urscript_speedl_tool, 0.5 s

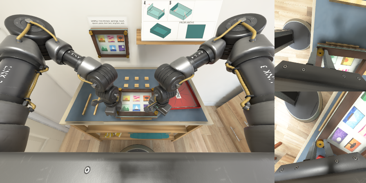R 117 520 237, 0 100 0, -71 0 70, 24. L -128 520 238, 0 100 0, 10 0 100, 22. Base. Head 0 53. Camera 594, 0 79 61, 100 0 0

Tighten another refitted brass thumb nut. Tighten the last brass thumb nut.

speedl(in_tool([0.000, -0.001, 0.001, 0.00, -0.01, 2.10]), a=5) # right
rq_move(255) # right
speedl(in_tool([0.000, 0.001, 0.000, 0.00, 0.00, 2.10]), a=5) # left
rq_move(255) # left
set_base([0.000, 0.000, 0.000])
set_head([0.00, 0.00])
